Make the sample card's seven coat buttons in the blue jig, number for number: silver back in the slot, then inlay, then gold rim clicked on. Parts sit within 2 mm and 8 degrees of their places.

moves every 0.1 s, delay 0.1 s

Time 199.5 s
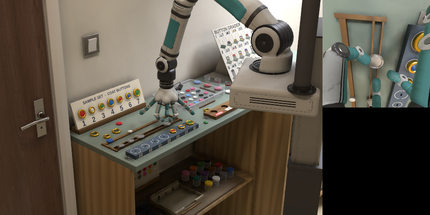C524 R505735745500600500498500400043t500470633i612463629m518524633r483524633l389464631e537578719

R500507500
hold
hold
hold
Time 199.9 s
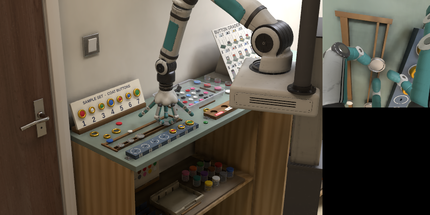C524 R504737745500600500501500400043t500470633i612463629m518524633r483524633l388464630e536581721

R502503499
R502507499t500501500m499500500r500499500l499500499
R501509500m499499500l498500498
R501508500t500503500m499498500r501498500l499500499
Rt500506500m497496500r503496500
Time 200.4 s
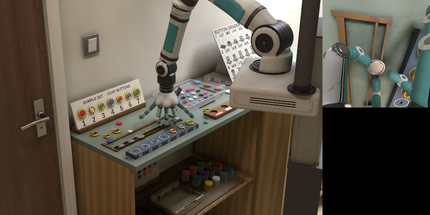C524 R505739745500600500501500400043t500471633i612463629m517524633r483524633l389464631e535583721

Rm497496500r503496500
Rt500500499m497496500r503496501
Rt500499499m497496499r503496500
Rt500502498m499499498r500499499
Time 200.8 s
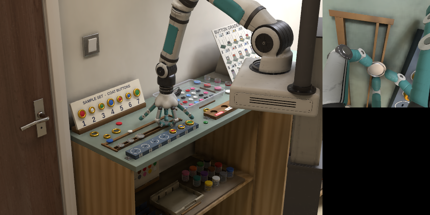C524 R504741745500600500501500400033t500475633i612463629m514520633r486520632l389464631e535584722

Rt500505498i495502505m499499498r500500499l501500501
Ri494502505m500500499l504501503
R501499500t500505498i494502505m500499500r501499499l505502504
R501494499t500505498i494502505r501498499l506502505
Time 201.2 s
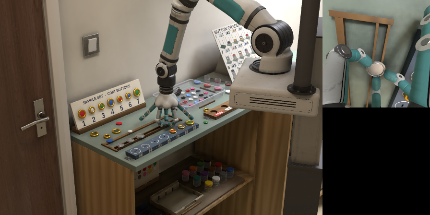C524 R505741745500600500501500400032t500475632i609464633m513519632r486519632l391465633e535584722

R501488499500501500500i494502505m499498499l506502505
R501479498500502501500i494502504l506502505
R501475496500505500500t500502499m499498499l502500501
R500480489500514500500
